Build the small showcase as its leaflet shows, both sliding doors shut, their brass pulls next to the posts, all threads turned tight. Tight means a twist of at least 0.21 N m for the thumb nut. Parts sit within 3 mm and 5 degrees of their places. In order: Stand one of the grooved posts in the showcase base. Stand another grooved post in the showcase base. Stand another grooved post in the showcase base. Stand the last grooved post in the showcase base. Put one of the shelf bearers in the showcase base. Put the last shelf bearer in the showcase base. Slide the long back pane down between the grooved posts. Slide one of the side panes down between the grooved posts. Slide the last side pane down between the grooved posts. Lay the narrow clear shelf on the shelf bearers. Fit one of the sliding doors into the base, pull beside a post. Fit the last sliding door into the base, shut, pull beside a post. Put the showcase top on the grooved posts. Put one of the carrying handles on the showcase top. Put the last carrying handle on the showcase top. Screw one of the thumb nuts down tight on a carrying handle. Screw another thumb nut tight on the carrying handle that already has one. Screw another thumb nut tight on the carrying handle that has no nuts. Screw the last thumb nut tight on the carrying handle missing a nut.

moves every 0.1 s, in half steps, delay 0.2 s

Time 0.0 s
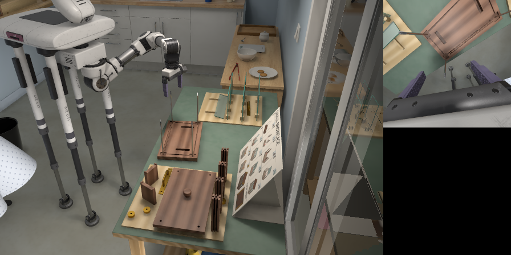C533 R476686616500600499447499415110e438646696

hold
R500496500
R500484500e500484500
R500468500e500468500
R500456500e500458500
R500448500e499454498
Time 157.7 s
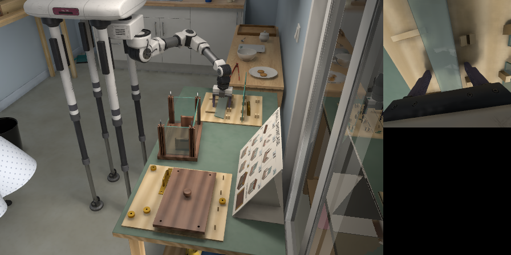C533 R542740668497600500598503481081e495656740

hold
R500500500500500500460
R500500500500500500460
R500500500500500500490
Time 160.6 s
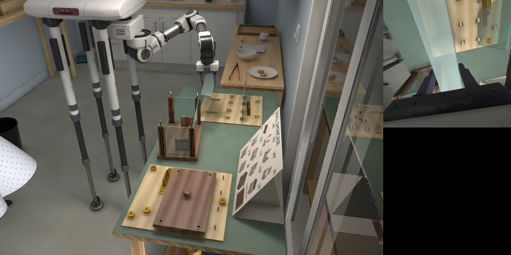C533 R520687632508600499598491484054e501625724

R449470414497498492500e531486417
R447468416499498492500e533498409
R447468416499498492500e526496406
R449472416498498494500
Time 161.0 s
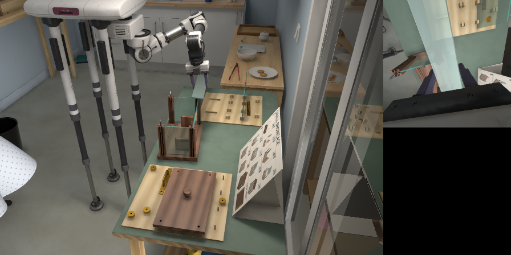C533 R509680613514599498598485486054e508623707

R447474414497498492500e512488399
R447482418497498492500e512506397
R456506429498498494500e507510411
R467532444498498494500
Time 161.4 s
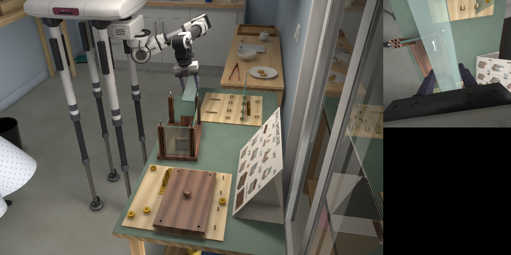C533 R497675594520598497597480488054e513621685

R479550466
R488560481
R495564492
R498564498
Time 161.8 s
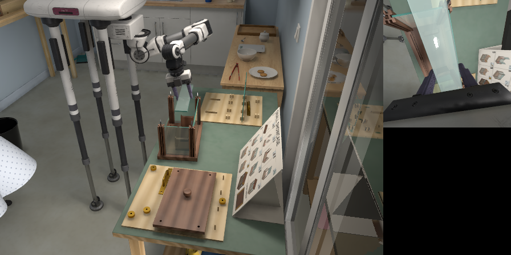C533 R490682584523597496597477490054e514623670

R498550500
R500532500
R500516502
hold
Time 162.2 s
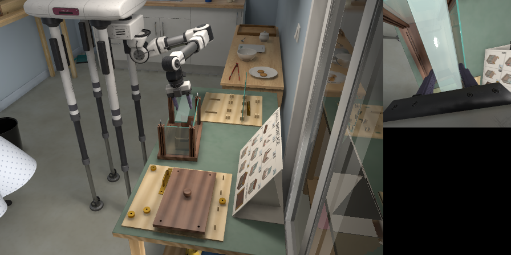C533 R490695583523597496597477489054e515629667

hold
hold
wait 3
R500508500
R500520500
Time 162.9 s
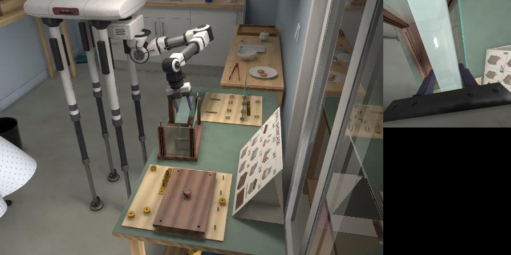C533 R490696584523597496597477489054e516630667

R498536500
R498546500502500500500
R500554498
R500558498
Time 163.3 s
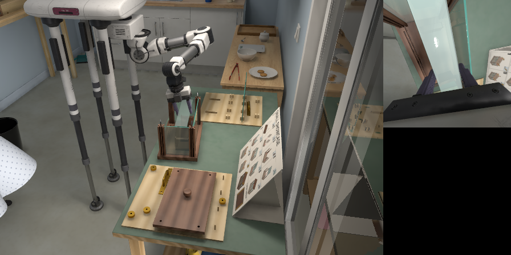C533 R490702584523597496597477489054e516632667

R500556500
R500550500
R500538500
R500526500500500502500
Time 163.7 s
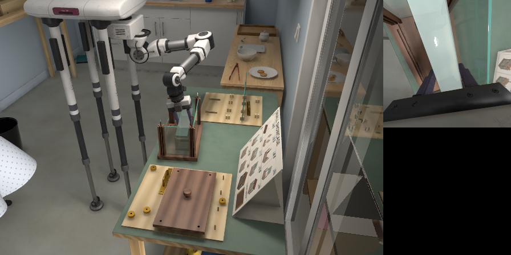C533 R490714584523597497597477489054e517638664

R500514500
R500510500
R500508500
R500508500
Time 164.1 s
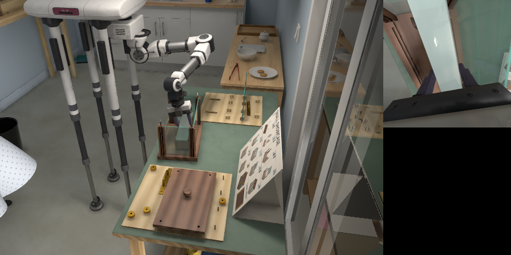C533 R490720583522597497597478489054e518641664

R500506500
R500506500
hold
hold
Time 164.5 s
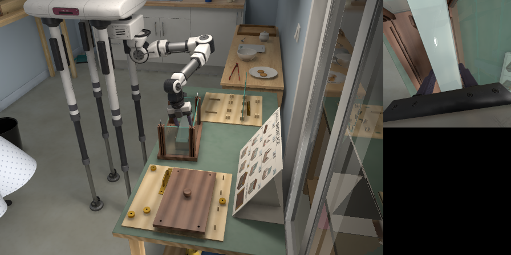C533 R490721583522597497597478489054e518642663

R500500500
hold
R500500500500500500500
hold
R500500500500500500516
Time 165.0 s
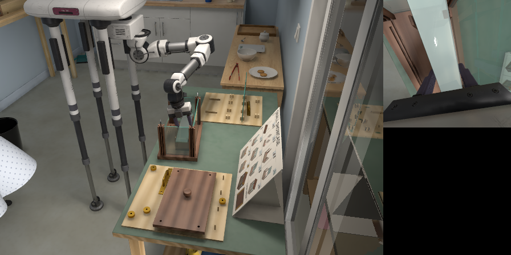C533 R490721583522597497597478489054e518642663

hold
hold
hold
hold
hold
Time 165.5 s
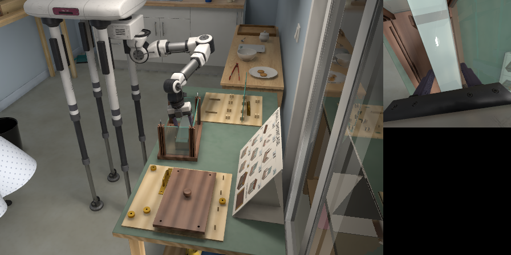C533 R490721583522597497597477489070e518642663

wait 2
R500486500
R498466502
R500438502
R500416500
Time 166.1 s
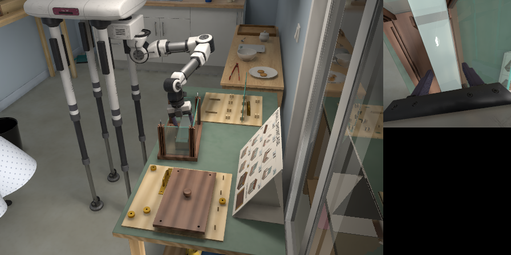C533 R490720583522597497597477489070e518641663

R502404502
R511400507
R530410522502500502500
R551428536502502506464
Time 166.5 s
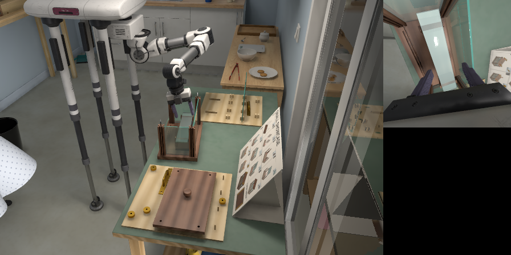C533 R490700584522597496597477489070e516632666

R570458550500502506500
R581484560500502506500
R583500561502502506500
R583508561502502506500
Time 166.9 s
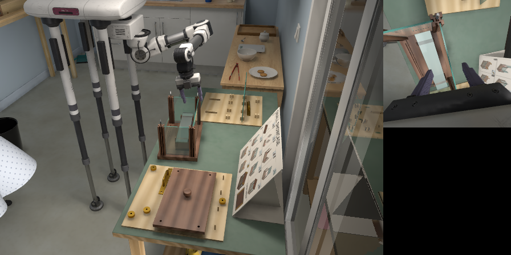C533 R502687593519598497597481488070e515627680

R585510561503502508500
R585508563503502508500
R583508563500502506500
R583508561500502506500
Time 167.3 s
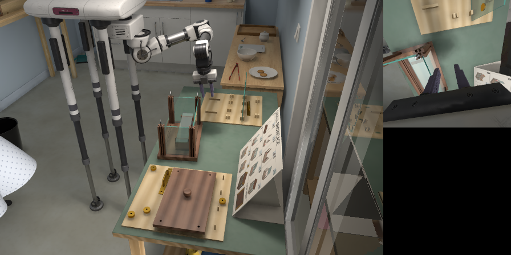C533 R519688604514599498598485486034e514631696

R585508561502502506500
R585508561502502506500
R583506561500502506500
R583506561500504506500
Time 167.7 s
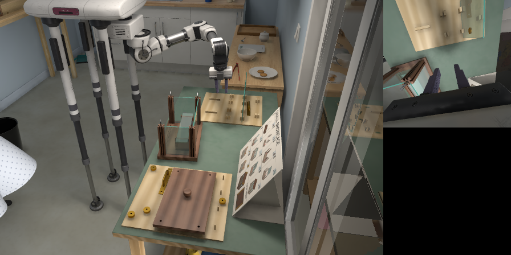C533 R540690620509600499598491484034e512635707

R583508561500504506500
R581508560502502506500
R575508554502500504500
R562508545500502504500
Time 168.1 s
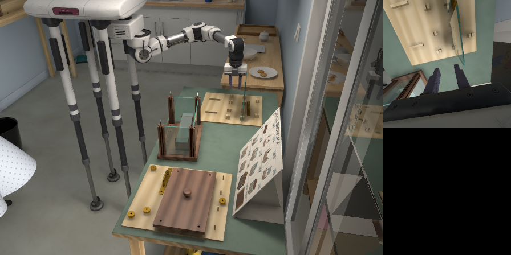C533 R558692633503600499598496481034e511639712

R538512529
R519518514
R508514505
hold
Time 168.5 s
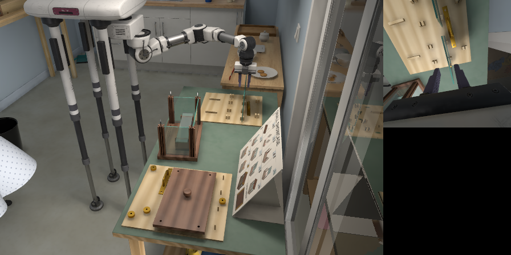C533 R570694642501600499598499480034e512641712

hold
hold
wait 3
R500514498
R500530498
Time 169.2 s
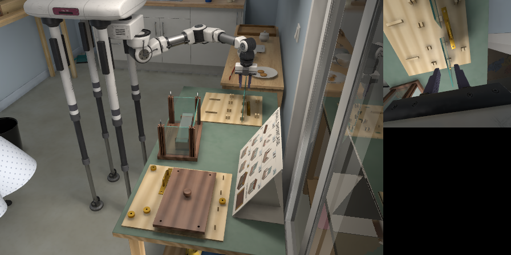C533 R570696642501600500598499480034e512642712

R502542500
R502546500
R502540500
R502528500e504522498
